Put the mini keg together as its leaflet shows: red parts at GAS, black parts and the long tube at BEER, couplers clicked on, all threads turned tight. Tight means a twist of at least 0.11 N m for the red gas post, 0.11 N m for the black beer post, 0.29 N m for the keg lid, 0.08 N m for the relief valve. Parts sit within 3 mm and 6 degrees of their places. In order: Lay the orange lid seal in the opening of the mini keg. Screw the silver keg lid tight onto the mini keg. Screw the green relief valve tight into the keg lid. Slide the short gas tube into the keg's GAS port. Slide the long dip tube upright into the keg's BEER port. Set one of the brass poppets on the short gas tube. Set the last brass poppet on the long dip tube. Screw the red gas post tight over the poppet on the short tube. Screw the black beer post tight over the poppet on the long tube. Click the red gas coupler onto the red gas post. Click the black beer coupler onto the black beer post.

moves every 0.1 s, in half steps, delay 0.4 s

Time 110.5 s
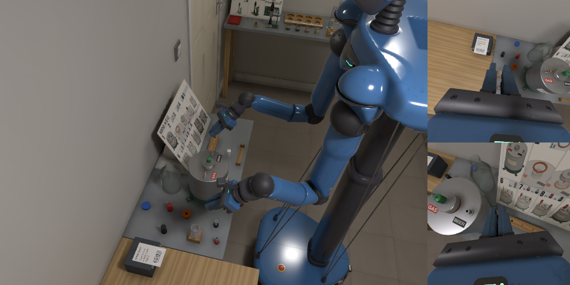C547 R505781521436572474463500593008e621758539 L504753412431571514520500598014e603759432

R500512473
R501514492
R502508499
hold
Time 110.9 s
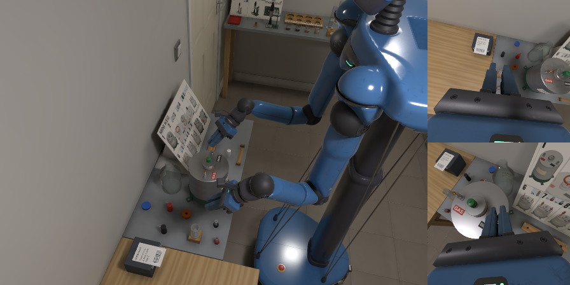C547 R505781505437571469455499589008e618758537 L504753412431571514520500598014e603759432

hold
hold
R500508500
R500514500
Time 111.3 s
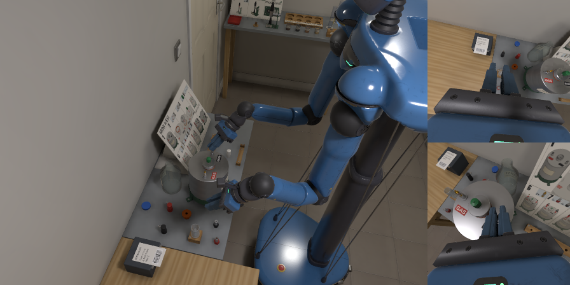C547 R505783504437571468454499589008e619758537 L504753412431571514520500598014e603759432

R501516502
R500516500
R500510500
hold
hold
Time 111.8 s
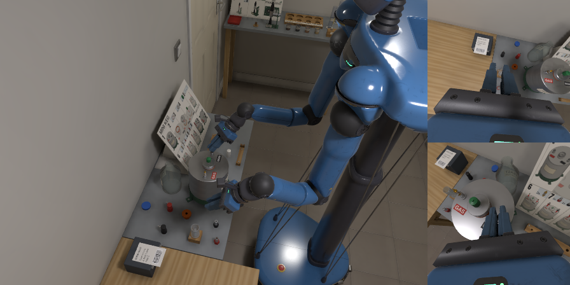C547 R505785504437571468454499589008e619758537 L504753412431571514520500598014e603759432

hold
R500498500500500500516
hold
R500500500
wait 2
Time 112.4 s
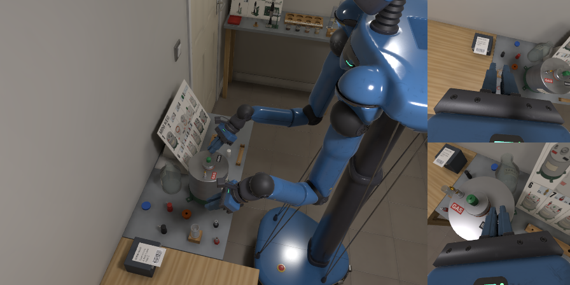C547 R505787504437571468454499589008e619758537 L504753412431571514520500598014e603759432

hold
hold
hold
R501462502 L501500502500500500520
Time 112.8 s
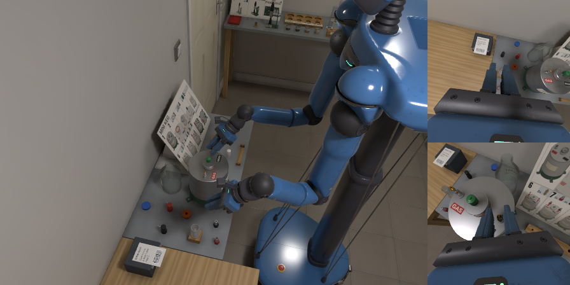C547 R505787504437571468454499589024e619758537 L504753412431571514520500598014e603759432

R502426509500504503500 L501500504
R508414538503510510500
R518416571503516515500
R523422592504522519500
R524428604505524521500
R525432608503524520500
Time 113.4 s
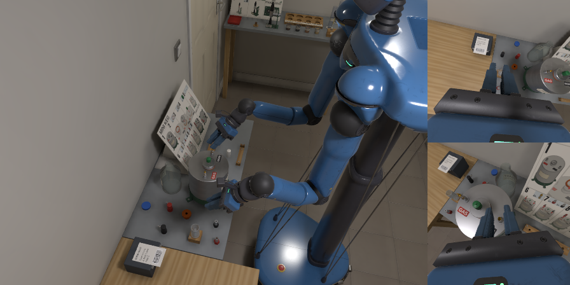C547 R506774508433569471458497591024e620758537 L504753412431571514520500598014e603759432

R525434608501526519500
R527436607500526517500
R528438609498524511500
R531440609495522504500
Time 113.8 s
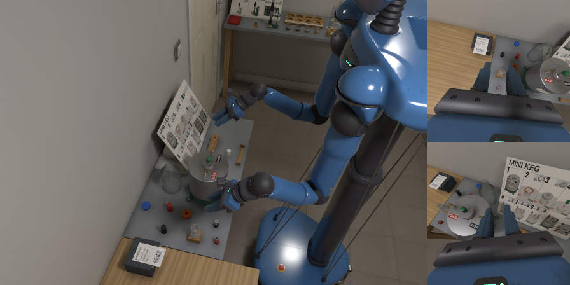C547 R511757530420558485475490596024e629759539 L505753413431571514520500598034e603759432

R531440609493522498500
R531444609493520490500
R531446609492518486500 L498500501
R532448608491518482500
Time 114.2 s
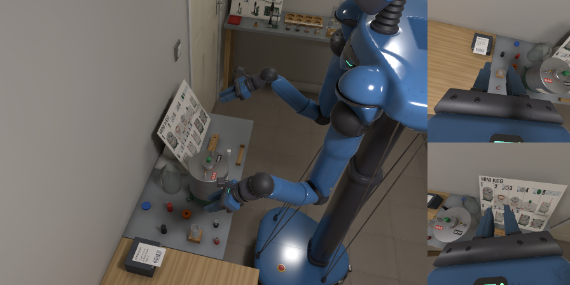C547 R517743554414551499493491599024e631759539 L504753412431571514520500598034e603759432

R534452607492518479500
R532458598494514482500
R527468584494512485500
R522490563496508488500
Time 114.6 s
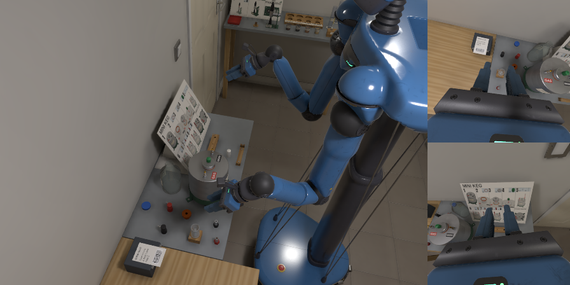C547 R525731578420560507506497600024e616757548 L504753413431571514520500598034e603759432

R515510544498506491500
R508518521
R504516505499502498500
R502510499499502498500
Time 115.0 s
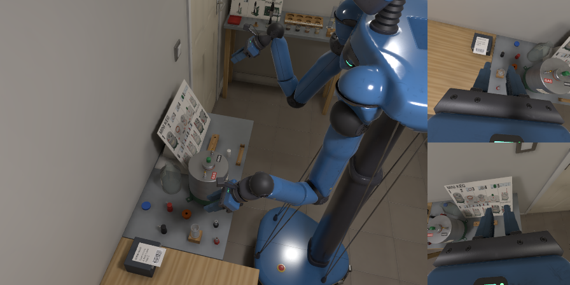C547 R530725596428569511515500599024e604752562 L504753413431571514520500598034e603759432

R500502500
hold
hold
hold
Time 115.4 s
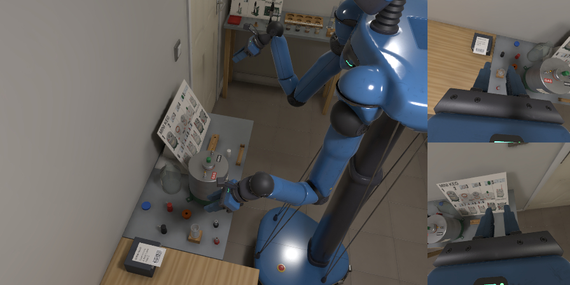C547 R532728599430571512517500599024e606753561 L504753413431571514520500598034e603759432

hold
hold
L500498497
hold
L502500499
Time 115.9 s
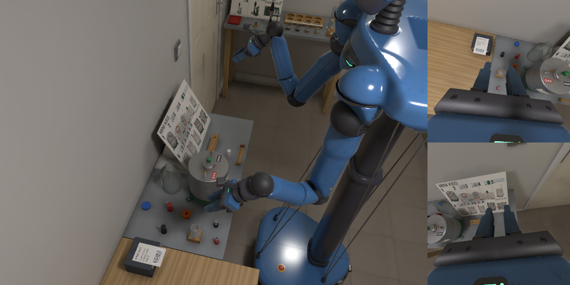C547 R531728599430571512517500599024e606752562 L504753413431571514520500598034e603759432

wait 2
B499502500
B497509500
B493518500
B490527500
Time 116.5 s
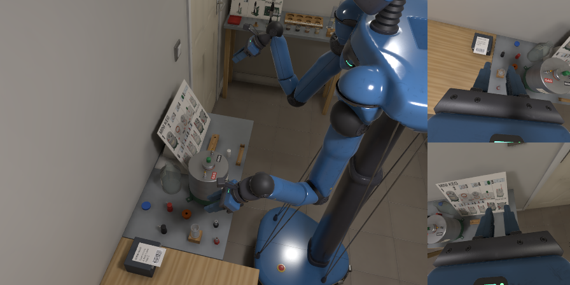C547 R531728599430571512517500599024e606752562 L504753412431571514520500598034e603759432

B487534500
B485539500
B484541500
B485541500
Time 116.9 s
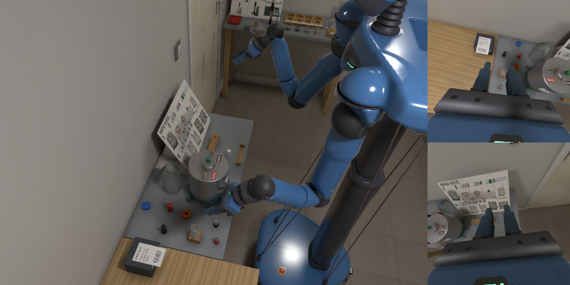C547 R532729593430571511517501599024e607752554 L505753406431571514520501598034e604759425

B486538500
B487533500
B489527500
B492520500
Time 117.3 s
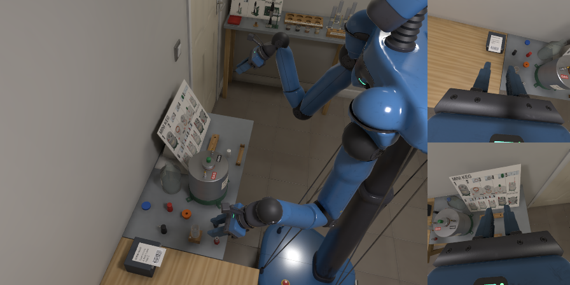C547 R535728571430571512517500599024e609752535 L508753385431571514520500598034e607759405

B496511500
L499498506
hold
hold
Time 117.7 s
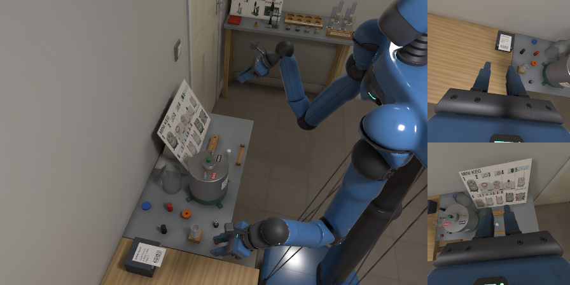C547 R537728558430571512517500599024e611752521 L510753371431571514520500598034e609759392

hold
hold
hold
hold
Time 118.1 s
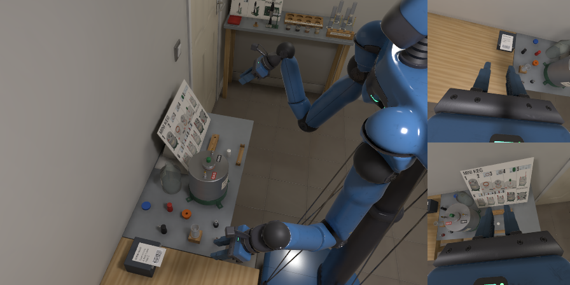C547 R537728559430571512517501599024e612752521 L510753372431571514520500598034e609759391

hold
hold
hold
L499494536493504500500
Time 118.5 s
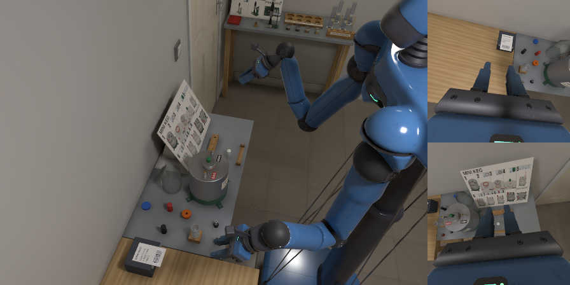C547 R537728558430571512517500599024e611752521 L510753371431571514520500598034e609759391

L499494570487508499500
L501510593480514500500
L500534604474520499500
L501564596472524496500
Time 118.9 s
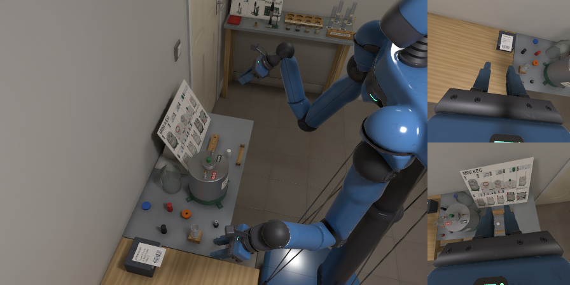C547 R537728558430571512517500599024e611752521 L510753375431571513521502598034e610759392

L502592578468526491500
L505610564469530481500
L506620552469534471500
L507622547472536461500
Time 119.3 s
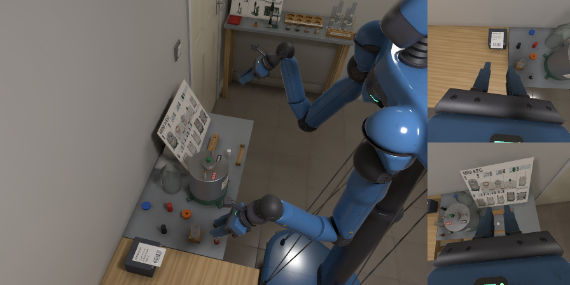C547 R537728558430571512517500599024e611752521 L510760396434575509535520592034e617759393

L510622545477536455500
L512618543482536451500
L514616542486534451500
L511602539491526457500
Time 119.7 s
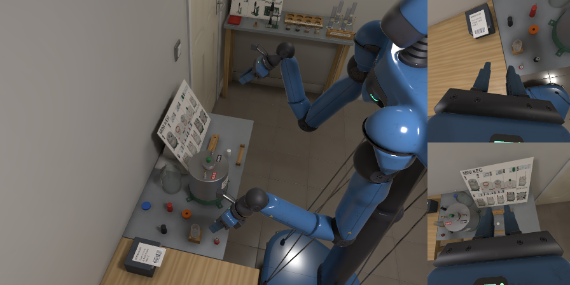C547 R538728558430571512517500599024e611752521 L511786409453588504561529573034e613759393

L509586533495520466500
L507568522499514478500
L506554515501508487500
L503536508501504494500
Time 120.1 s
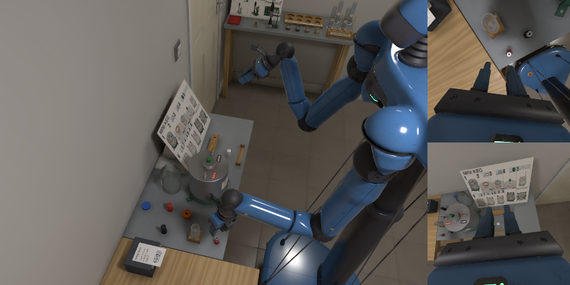C547 R537728558430571512517500599024e611752521 L513812418488599500585510552034e598757397

L501522502
hold
L500502500
hold
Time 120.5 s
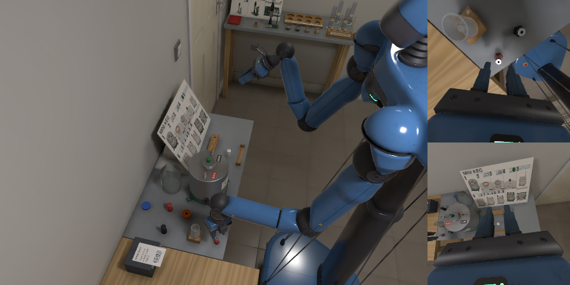C547 R537728558430571512517500599024e611752521 L514825422500600500589500546034e591756399

hold
L498524501
L497548500
L498546501499500498500
L498534501
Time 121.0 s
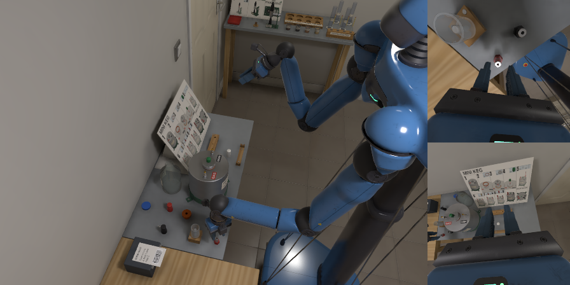C547 R537728558430571512517500599024e612752521 L514826422500600500589500546034e590756399

L500516500
L502504499
hold
hold
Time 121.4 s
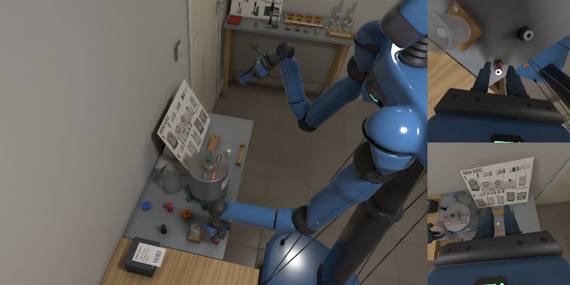C547 R537728558430571512517500599024e611752521 L514836422501600500589499546034e587755400

L500500500498500501465
L500500500
L500500500500500500500
hold
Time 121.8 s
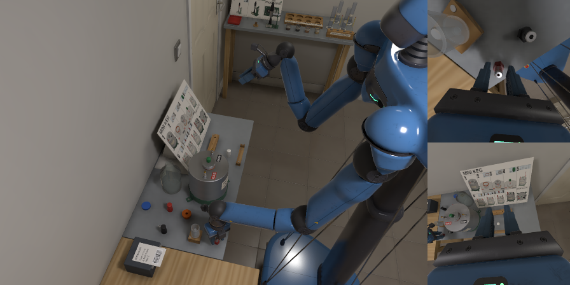C547 R537728558430571512517500599024e611752521 L514836422501600500589500546034e587755400

hold
L502498499
hold
hold
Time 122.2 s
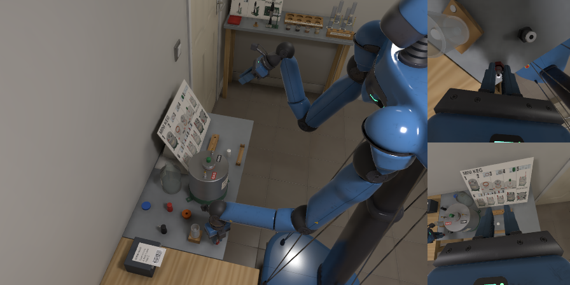C547 R537728558430571512517500599024e611752521 L514837422500600499589500546014e587755401

L500500500
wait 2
L498474507504500505500
L492444516507502512500
L485420531514506529500
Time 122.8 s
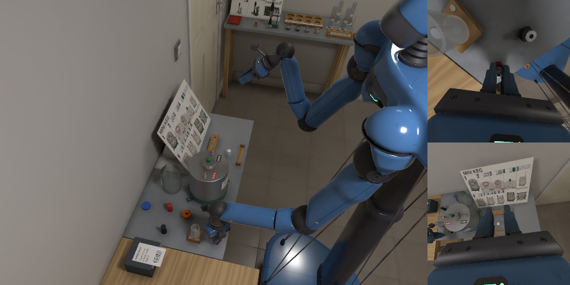C547 R537728558430571512517500599024e611752521 L514836422500600499589500546014e587755400

L480400547520510545500
L476388555523512555500
L474382556523514558500
L475382558516514548500
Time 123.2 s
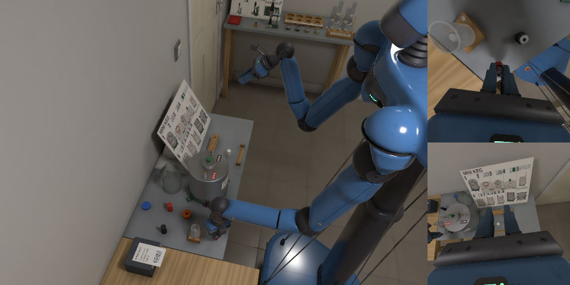C547 R537728558430571512517500599024e611752521 L512826426488599505589508544014e594757399

L477384559506514532500
L481392561496516508500
L483402565484516485500
L484420573475514466500
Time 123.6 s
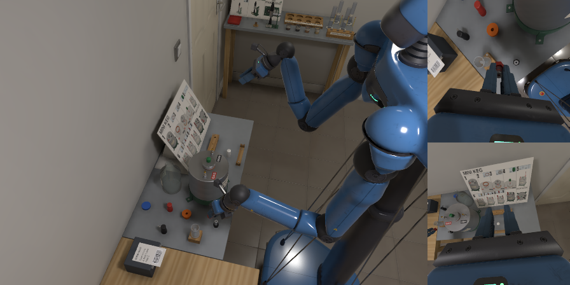C547 R538728558430571512517500599024e611752521 L507800438453585522585537539014e608759395

L486438582471512454500
L488462585472510451500
L489482583475510456500
L491496569482508466500
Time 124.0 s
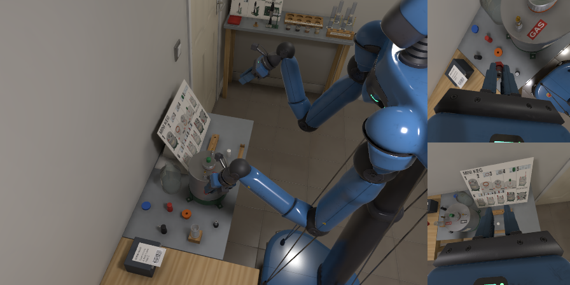C547 R537728558430571512517500599024e611752521 L503779452461590518591534525014e590755405

L493502552488504477500
L497508530495502489500
L500512510500502497500
L502508499502500499500
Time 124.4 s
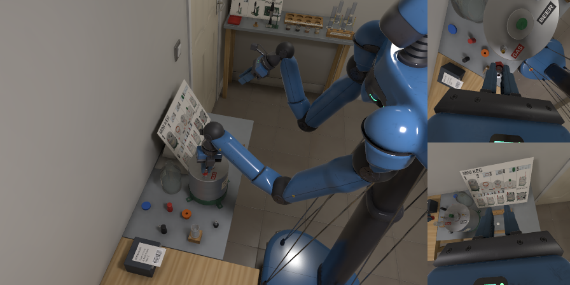C547 R537728558430571512517500599024e611752521 L500774470494600501599506514014e566739425

L500502497
hold
hold
L502510499
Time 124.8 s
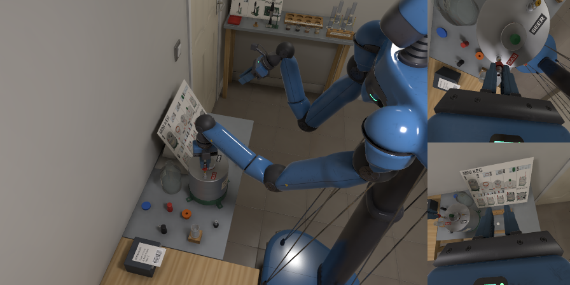C547 R537728558430571512517500599024e612752521 L500776474500600499599500513014e563735429

L503518498
L503520498
L500520500
L500520500
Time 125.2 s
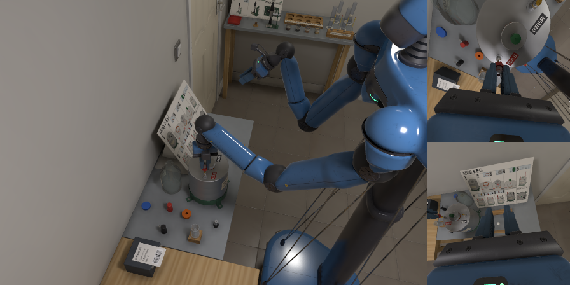C547 R537728558430571512517500599024e612752521 L500777474500600499599500513014e563736428

L500518500
L500510500
hold
hold
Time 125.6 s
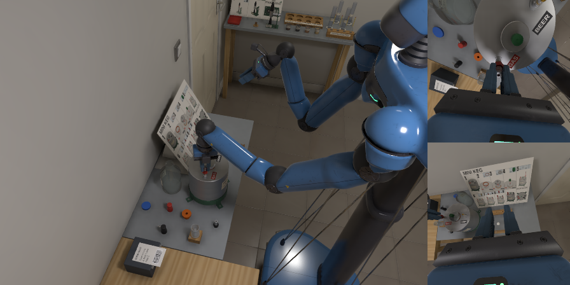C547 R537728558430571512517500599024e611752521 L500782473500600499599500513014e564736428

L502500499
L500504500
L500508500
L500508500
L500508500
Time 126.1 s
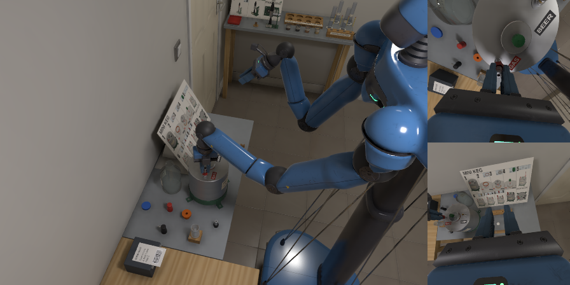C547 R537728558430571512517500599024e611752521 L500784474500600499599500513014e564737428

L500508500
L500508500
L502508499
L502508499
